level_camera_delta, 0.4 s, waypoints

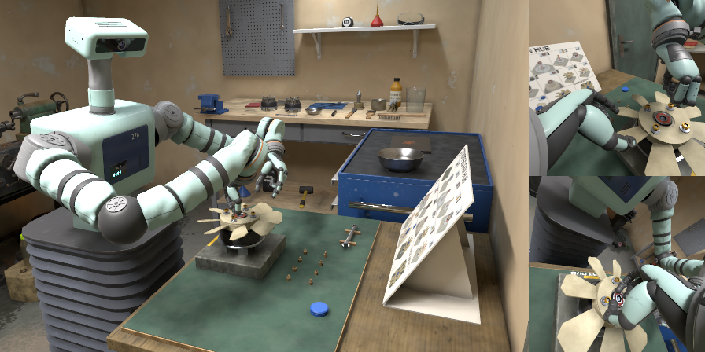R -92 426 982, 1 100 0, -37 0 93, 7, tips 14 26 90, 15 54 92, 5 36 63. L -11 413 1084, -46 76 -45, -70 0 71, 31, tips 13 -9 105, 13 -69 105, 5 -36 62. Base. Camera 583, -1 32 95, 100 4 0

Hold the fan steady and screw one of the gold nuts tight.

R500502500500509500501t500500500i500500500m500500500 L495524496501500500501t500500500i500500500m500500500 B500500500
